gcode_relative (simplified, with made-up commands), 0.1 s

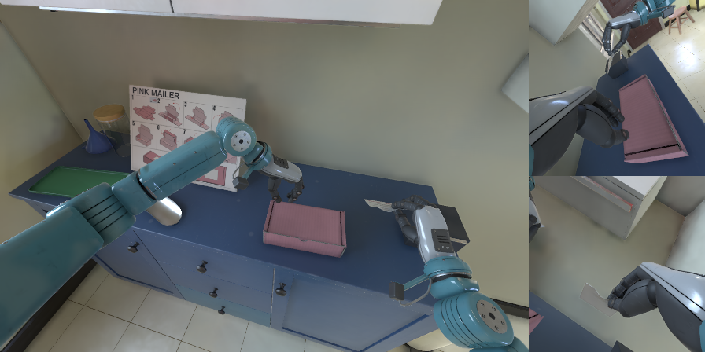R 510 -233 955, 83 17 -54, 55 -3 84, 0, tips 15 45 123, 21 53 125, 4 53 124. L 529 28 921, 1 -3 -100, -31 95 -3, 15, tips 15 -32 124, 21 -61 125, 4 -62 126. Base. Head 10 44. Camera 151 14 1362, 71 13 -69, 18 -98 0

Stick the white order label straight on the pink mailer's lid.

T1 G91 G1 X-4.2 Y21.7 Z-5.0 A0.0 B0.0 C0.0 S0.5
T2 G91 G1 X0.0 Y0.0 Z0.0 A0.0 B0.0 C0.0 S15.0
